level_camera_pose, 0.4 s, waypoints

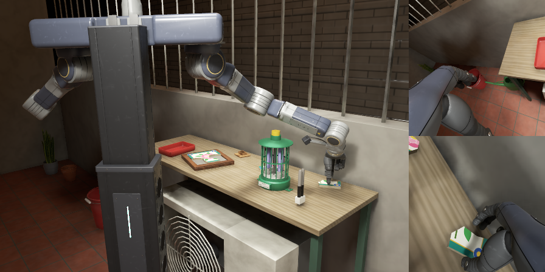R 471 531 1252, 0 100 1, 35 -1 94, 59, tips 15 10 125, 24 83 126, 6 83 125, -10 40 66, -22 39 59. L -443 238 1569, 0 100 0, -8 0 -100, 96, tips 15 12 123, 21 -106 124, 4 -106 125, -13 -107 122, -28 -104 102. Base. Camera 568, -1 27 96, 100 3 0
R618633563500600501535499594059t500500500i500500500m500500500r500500500l500500500 L389559642500600500492500400096t500500500i500500500m500500500r500500500l500500500 B500500500

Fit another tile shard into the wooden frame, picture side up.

R618638563500600501535499594053t500504500i500498500m500497500
